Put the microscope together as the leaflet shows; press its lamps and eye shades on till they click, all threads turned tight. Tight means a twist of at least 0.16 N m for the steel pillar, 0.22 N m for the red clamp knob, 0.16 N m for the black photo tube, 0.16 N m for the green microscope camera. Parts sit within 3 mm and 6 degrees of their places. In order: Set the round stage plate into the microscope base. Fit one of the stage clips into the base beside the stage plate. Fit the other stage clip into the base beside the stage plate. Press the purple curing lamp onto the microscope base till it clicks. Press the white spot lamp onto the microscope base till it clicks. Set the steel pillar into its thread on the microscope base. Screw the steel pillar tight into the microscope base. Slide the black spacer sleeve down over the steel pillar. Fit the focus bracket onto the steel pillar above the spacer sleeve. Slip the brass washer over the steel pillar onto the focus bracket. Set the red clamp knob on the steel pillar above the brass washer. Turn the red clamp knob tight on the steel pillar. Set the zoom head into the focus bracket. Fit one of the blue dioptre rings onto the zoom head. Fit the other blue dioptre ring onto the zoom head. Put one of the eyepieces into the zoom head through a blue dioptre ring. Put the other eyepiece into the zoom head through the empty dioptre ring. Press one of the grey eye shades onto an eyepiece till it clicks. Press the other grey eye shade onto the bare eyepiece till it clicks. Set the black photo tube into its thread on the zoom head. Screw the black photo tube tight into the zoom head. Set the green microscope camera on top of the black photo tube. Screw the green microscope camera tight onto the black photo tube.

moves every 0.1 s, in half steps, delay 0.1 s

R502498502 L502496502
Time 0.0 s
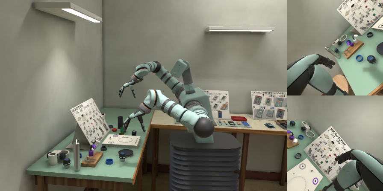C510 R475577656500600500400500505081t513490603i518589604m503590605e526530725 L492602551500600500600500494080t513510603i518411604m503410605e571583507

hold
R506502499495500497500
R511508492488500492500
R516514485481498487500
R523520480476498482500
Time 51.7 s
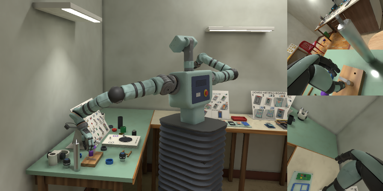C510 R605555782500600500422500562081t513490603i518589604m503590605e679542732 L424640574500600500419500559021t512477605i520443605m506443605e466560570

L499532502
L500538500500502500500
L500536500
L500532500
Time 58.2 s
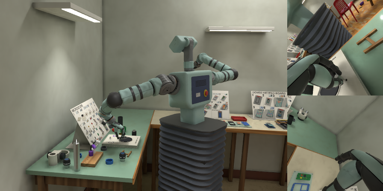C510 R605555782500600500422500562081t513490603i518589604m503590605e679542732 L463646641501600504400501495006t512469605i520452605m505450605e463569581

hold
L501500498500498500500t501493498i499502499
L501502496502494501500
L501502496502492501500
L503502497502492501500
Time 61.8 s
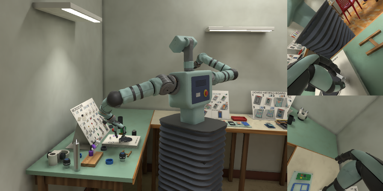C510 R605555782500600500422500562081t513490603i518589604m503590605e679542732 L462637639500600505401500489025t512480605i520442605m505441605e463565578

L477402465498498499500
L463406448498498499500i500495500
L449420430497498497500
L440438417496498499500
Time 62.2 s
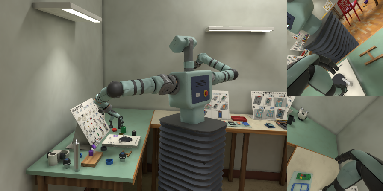C510 R605555782500600500422500562081t513490603i518589604m503590605e679542732 L455620629500600503401500488038t512486605i520435605m505435605e465550570

L440456417497498500500
L449476427498498499500
L458488438
Re500500500 L460492445497500500500e505510491
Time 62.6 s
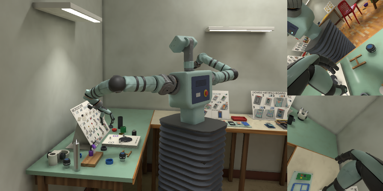C510 R605555782500600500422500562081t513490603i518589604m503590605e679542732 L443614613501600503401501486038t512486605i520435605m505435605e468544566

L452498436e506552487
L441510418496498502500e513580485
L442534411496496502500
L447558418
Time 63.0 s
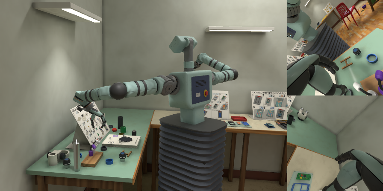C510 R605555782500600500422500562081t513490603i518589604m503590605e679542732 L431617597500600501401501485039t512486605i520435605m505435605e469556564

L460574442497498500500
L479580472
L495572490
L500552497
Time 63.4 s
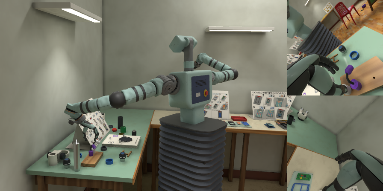C510 R604555782500600500422500562081t513490603i518589604m503590605e679542732 L425635589501600501401501484039t512486605i520435605m505435605e467569571

L503530500
L503510500
hold
hold
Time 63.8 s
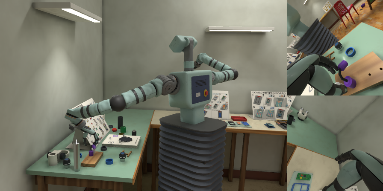C510 R605555782500600500422500562081t513490603i518589604m503590605e679542732 L425638589501600500401501484039t512486605i520435605m505435605e468572572

L501500498
L503516500499504502500
L504532498499508502500
L504536498
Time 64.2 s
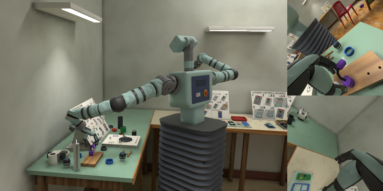C510 R605555782500600500422500562081t513490603i518589604m503590605e679542732 L426642588500600499401500487039t512486605i520435605m505435605e468574574

L501536498
L501532498
L503526500
L502514501
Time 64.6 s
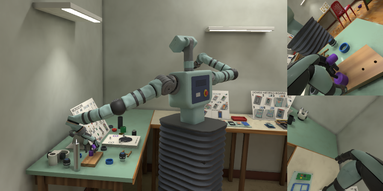C510 R605555782500600500422500562081t513490603i518589604m503590605e679542732 L426650588500600500401500487039t512486605i520435605m505435605e468579579

hold
L501496498
Lt500495500i500503500m500503500
Lt500493500i500505500m500505500
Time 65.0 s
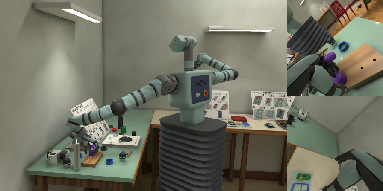C510 R605555782500600500422500562081t513490603i518589604m503590605e679542732 L426650588500600499401500487037t512486605i520436605m505435605e468580579

Lt500493500
Lt500494500i500505500m500505500
Lt500495500i500505500m500505500
Lt500495500i500505500m500505500
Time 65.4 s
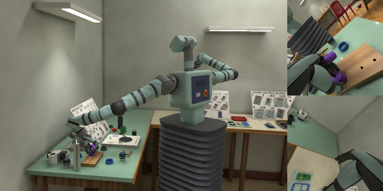C510 R605555782500600500422500562081t513490603i518589604m503590605e679542732 L426650589500600499401500487024t512478605i520442605m505442605e468580579

Lt500500499i501500500m500505500
Lt501494498i500503499m500502499
Lt502481494i499509498m500508497
Lt503470488i498514495m499512494
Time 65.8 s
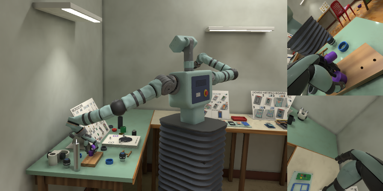C510 R605555782500600500422500562081t513490603i518589604m503590605e679542732 L426650588500600499401500487020t513476604i520443605m505444605e468580579

Lt502476492i498512497m499510496
Lt502477491i498512496m500511495
hold
L501486498t503476490i498513496
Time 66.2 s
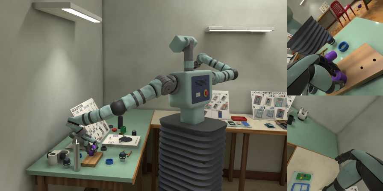C510 R605555782500600500422500562081t513490603i518589604m503590605e679542732 L426650588500600499401500487018t513475604i520444605m505444605e468580579

L501472498m499512495
L501460498t503475490
L503454500i498514496m499513495
L503458500t503472488i497515495m500514494
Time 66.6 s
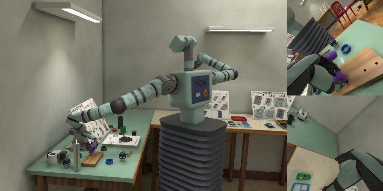C510 R605555782500600500422500562081t513490603i518589604m503590605e679542732 L426643588500600499401499488018t513475604i521444605m505444605e468575574

L503468500t504470486i497517494m500515493
L501482498
L501492498
hold
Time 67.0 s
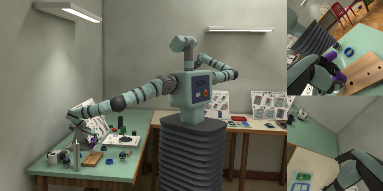C510 R605555782500600500422500562081t513490603i518589604m503590605e679542732 L426639589500600499401500487018t513475604i520444605m505444605e468572572

hold
L501472498
L504450501
L525452508
L550466519
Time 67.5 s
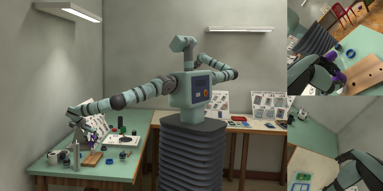C510 R604555782500600500422500562081t513490603i518589604m503590605e679542732 L426633589500600499401499488018t513475604i520444605m505444605e469567567

L577478537
L595486555500500497500
L599490572500498497500
L595494583500498497500
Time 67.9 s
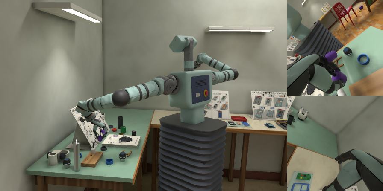C510 R605555782500600500422500562081t513490603i518589604m503590605e679542732 L444629599499600498401499488018t513475604i520444605m505444605e474561558

L584498593501498496500
L571502602501498496500
L554504612500498497500
L536506618500498497500
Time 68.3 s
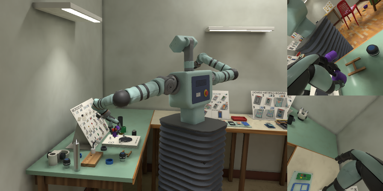C510 R605555782500600500422500562081t513490603i518589604m503590605e679542732 L461629620500600497401500487018t513475604i520444605m505444605e471567564

L518508623
L503510626501498498500
L487512623500498500500
L474516620500498500500t503470486
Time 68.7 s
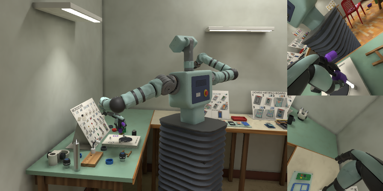C510 R605555782500600500422500562081t513490603i518589604m503590605e679542732 L463632647502600495401502485018t513475604i520444605m505444605e464578586

L463522611500498500500
L457526597
L460530574
L471534549
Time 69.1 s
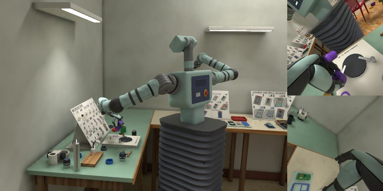C510 R605555782500600500422500562081t513490603i518589604m503590605e679542732 L455638670504600494401503485018t512475604i520444605m505444605e463583611

L485534524
L496528507
L500516500
hold
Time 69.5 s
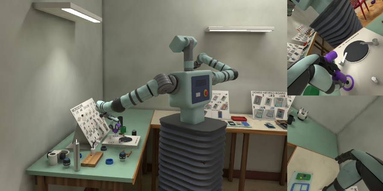C510 R605555782500600500422500562081t513490603i518589604m503590605e679542732 L452645675503600495401502484018t512475604i520444605m505444605e465585618

hold
hold
L500500497500498500500
L500502497498496499500
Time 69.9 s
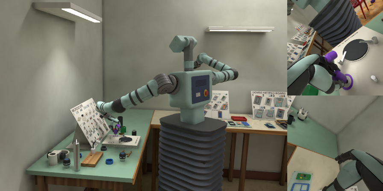C510 R605555782500600500422500562081t513490603i518589604m503590605e679542732 L452645675503600495401502484018t512475604i520444605m505444605e465585617

L500504497
L500506497498500499500
L501508498
L501508498
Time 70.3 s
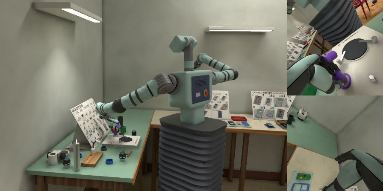C510 R605555782500600500422500562081t513490603i518589604m503590605e679542732 L452647675504600494401503483018t512475604i520444605m505444605e466586619

L501508498
L501506498
L500506497
L500506497
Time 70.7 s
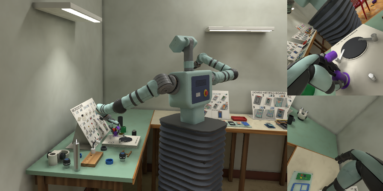C510 R605555782500600500422500562081t513490603i518589604m503590605e679542732 L452650675504600494401503483018t512475604i520444605m505444605e467587620

L501504498
L500498497
hold
L501498498
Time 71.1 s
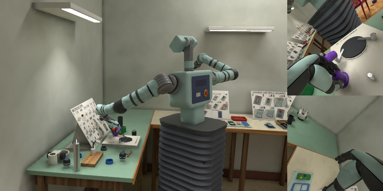C510 R605555782500600500422500562081t513490603i518589604m503590605e679542732 L452650675504600494401503483018t512475604i520444605m505444605e467587620

hold
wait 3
L500500497
L500504497
L500508497500498500500
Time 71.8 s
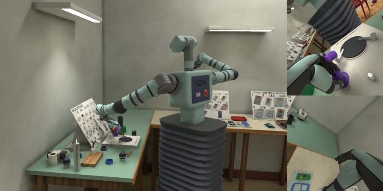C510 R605555782500600500422500562081t513490603i518589604m503590605e679542732 L452650675504600494402503483018t512475604i520444605m505444605e467587620

L500510497
L500514497
L500516497501498498500
L500516497
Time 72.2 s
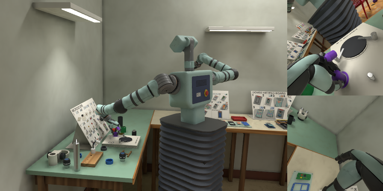C510 R605555782500600500422500562081t513490603i518589604m503590605e679542732 L452651675504600494402503482018t512474604i520444605m505444604e467587621

L498498499500502500500
hold
hold
hold
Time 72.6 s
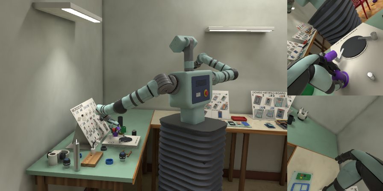C510 R605555782500600500422500562081t513490603i518589604m503590605e679542732 L452650675504600494402503482018t512474604i520444605m505444605e467587620

hold
hold
L500498497
hold
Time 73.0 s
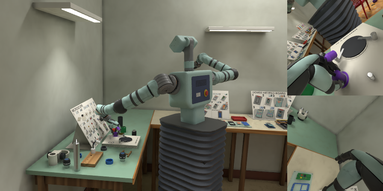C510 R605555782500600500422500562081t513490603i518589604m503590605e679542732 L452650675504600494402503482018t512474604i520444605m505444605e467587620

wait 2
Lt503478492i498512497m500511496
Lt501493498i499503499m500503499
Lt500501500i500499500m500499500
Lt500501500i500499500m500499500
Lt500502500i500499500m500499500
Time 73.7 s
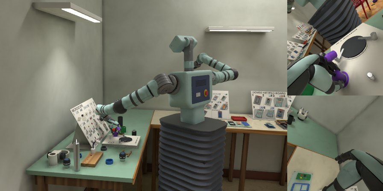C510 R605555782500600500422500562081t513490603i518589604m503590605e679542732 L452650675504600494402503482022t512476604i521441606m505441605e467587620

Lt500502500i500498500m500498500
Lt500508500i500494500m500494500
Li499493500m500492500
Lt501506500i499496500m500496500
Li499500500m501500500
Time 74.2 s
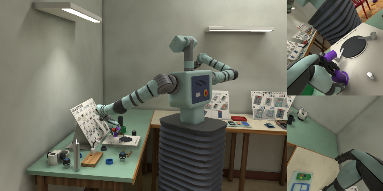C510 R605555782500600500422500562081t513490603i518589604m503590605e679542732 L452650675504600494402503482035t512483604i520435606m505435605e467587620

L501494498i500502500
L501484498m500502500
L501470498
L500460497
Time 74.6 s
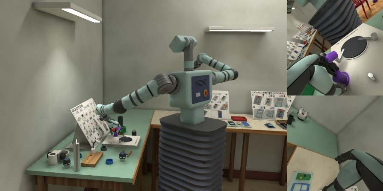C510 R605555782500600500422500562081t513490603i518589604m503590605e679542732 L452648675504600494402503482035t513484604i520437606m505437605e466586619

L500454497
L500450497
L501444496498498499500t500502500i500498500m500498500
L498440490498494499500
